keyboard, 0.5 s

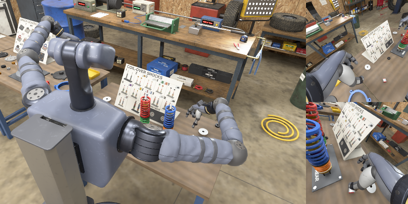R 254 790 904, -35 93 -10, -27 0 96, 50, tips 15 3 124, 15 91 125, 6 43 74, -10 40 66, -21 39 60. L -434 565 1223, 23 92 -32, -80 -1 -60, 28, tips 15 -17 124, 15 -77 125, 6 -43 74, -10 -40 66, -21 -39 59. Base. Camera 1687, 3 60 80, 100 -5 0

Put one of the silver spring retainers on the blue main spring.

R> d84 f61 w30 e5 l1
